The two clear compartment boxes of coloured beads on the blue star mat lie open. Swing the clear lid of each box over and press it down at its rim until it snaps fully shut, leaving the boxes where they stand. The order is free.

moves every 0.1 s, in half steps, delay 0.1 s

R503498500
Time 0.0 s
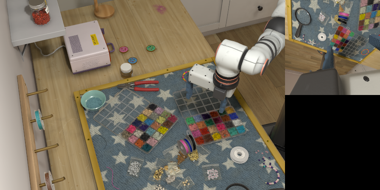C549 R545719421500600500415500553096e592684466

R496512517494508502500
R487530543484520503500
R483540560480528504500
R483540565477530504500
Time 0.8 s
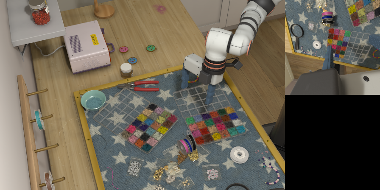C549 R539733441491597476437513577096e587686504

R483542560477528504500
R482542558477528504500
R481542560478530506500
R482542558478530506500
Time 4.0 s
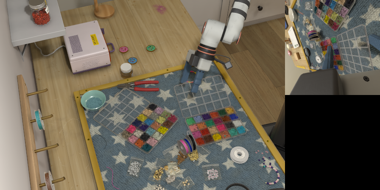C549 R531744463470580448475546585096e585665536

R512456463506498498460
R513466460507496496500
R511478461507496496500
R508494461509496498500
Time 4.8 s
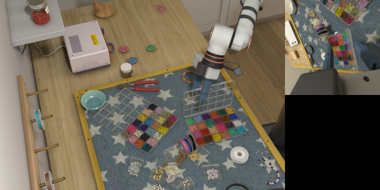C549 R536740446475588459474535590056e589678525

R516540449523498499500
R515546450521498497500
R516550443521500497500
R518548439523500499500
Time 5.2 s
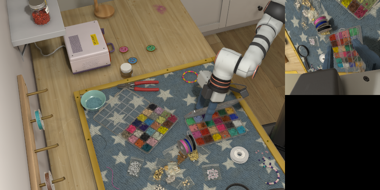C549 R540751432477594476472518595056e601692492

R519542443520500498500
R513524467513500499500
hold
R500498503
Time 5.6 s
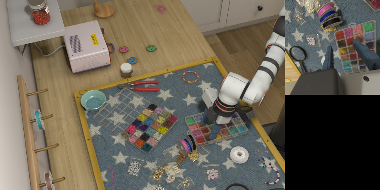C549 R543757424478597486472508596056e602691478

hold
hold
hold
hold
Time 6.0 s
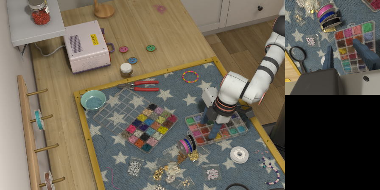C549 R543757424478596486472508596056e602691478

R504498499
hold
hold
hold
R506510516504480502460
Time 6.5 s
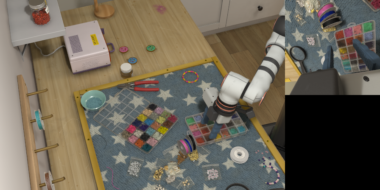C549 R543757424478596485472508596056e603691478

R512520532508462503460
R513524536510460505460
R512526529507466505460
R509526513505480503475
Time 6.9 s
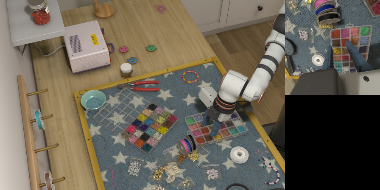C549 R545762431479597486449502586015e604692484

R507524502504492502500
R505520496
R503518497
R502516499
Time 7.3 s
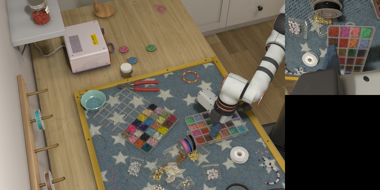C549 R546767431479597486443500582000e604692482

R501514502
R501518502
R501520502
R501516502
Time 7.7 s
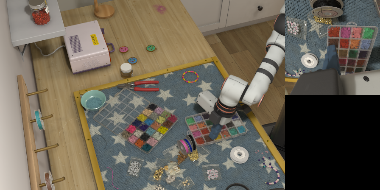C549 R546768431479597486443500582000e603692481

hold
hold
R501480502
R498442501502500499540
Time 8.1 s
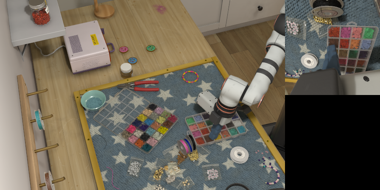C549 R546768431479597486443500582000e604692482

R489416502499498498540
R478414508500494497540
R454426517500490494540
R428442524499486493540
